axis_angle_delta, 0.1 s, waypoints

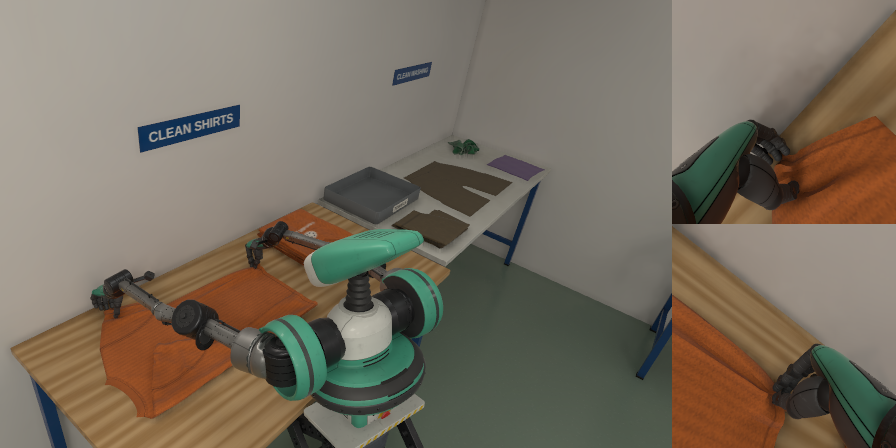R 745 -79 832, 0 1 -100, 97 23 0, 0, tips 15 37 125, 22 51 126, 6 49 126, -12 47 122, -28 49 109. L 757 441 816, 2 8 -100, -100 -7 -2, 37, tips 14 -21 124, 21 -73 125, 4 -73 126, -13 -73 122, -28 -75 109. Base. Camera -589 691 1964, 65 -57 -51, -60 -79 11

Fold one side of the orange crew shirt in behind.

right position: 0.0 0.0 -0.1; gripper: 0.0; thumb: 0.4 3.4 -1.7; index: -0.3 -2.1 -1.0; middle: -0.1 -0.9 -0.5; ring: 0.0 0.0 0.0; little: 0.0 0.0 0.0
left position: 0.0 0.1 -0.2; rotation: -0.46 0.46 0.76 0.1; gripper: 3.7; thumb: 0.1 0.0 0.0; index: 0.0 0.0 0.0; ring: 0.0 0.0 0.0; little: 0.0 0.0 0.0
base: 0.0 0.0 0.0
